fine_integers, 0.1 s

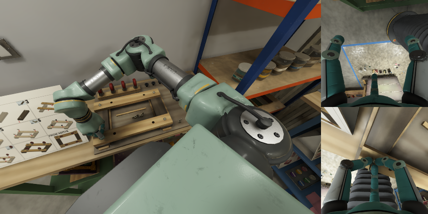R 451 -2 76, 0 0 -100, -46 -89 0, 9, tips 0 -15 144, 9 5 143, -11 7 143. L 347 396 282, 0 0 -100, 0 -100 0, 142, tips 0 82 147, 71 -41 147, -71 -41 147. Base. Head -42 52. Camera 81 -49 598, 45 -42 -79, -68 -74 0
45136,-166,7596,-30515,7434,-4,945,0,-1470,14426,891,525,14273,-1107,707,14341,34694,39614,28157,31397,-1,-28,14210,0,8201,14657,7106,-4110,14652,-7109,-4104,14653,0,0,0,-7411,9081

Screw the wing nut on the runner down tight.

45136,-178,7569,-30460,7698,-2,0,0,-813,14216,337,224,14007,-396,244,14016,34698,39642,28142,31405,1,-29,14210,0,8202,14656,7107,-4110,14652,-7110,-4104,14652,7,20,3,-7408,9080
